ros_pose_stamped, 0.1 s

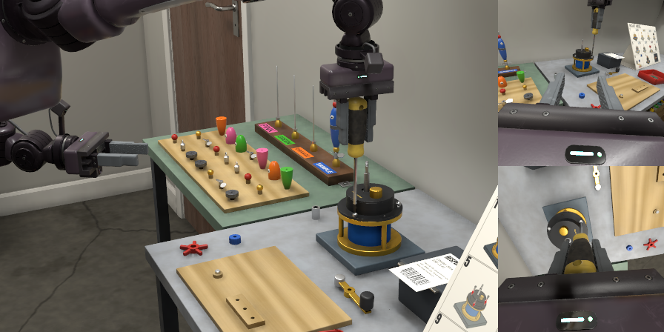R 448 -461 235, 0 0 -100, -84 54 1, 33. L 296 -77 162, 50 -87 1, -87 -50 0, 49. Base. Camera -629 -1207 693, 69 63 -36, 67 -75 -4
right_pose: {position: {x: 0.4476, y: -0.4615, z: 0.2346}, orientation: {x: 0.478, y: -0.878, z: -0.003, w: 0.001}}
right_gripper: {position: 0.0326}
left_pose: {position: {x: 0.2959, y: -0.0766, z: 0.1620}, orientation: {x: 0.610, y: -0.354, z: 0.615, w: 0.353}}
left_gripper: {position: 0.0492}
base: {forward: 0.0000, left: 0.0000, turn_left: 0.000}

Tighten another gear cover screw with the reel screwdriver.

right_pose: {position: {x: 0.4470, y: -0.4612, z: 0.2345}, orientation: {x: 0.667, y: -0.745, z: -0.001, w: 0.000}}
right_gripper: {position: 0.0000}
left_pose: {position: {x: 0.2962, y: -0.0768, z: 0.1618}, orientation: {x: 0.610, y: -0.354, z: 0.615, w: 0.353}}
base: {forward: 0.0001, left: -0.0001, turn_left: 0.000}
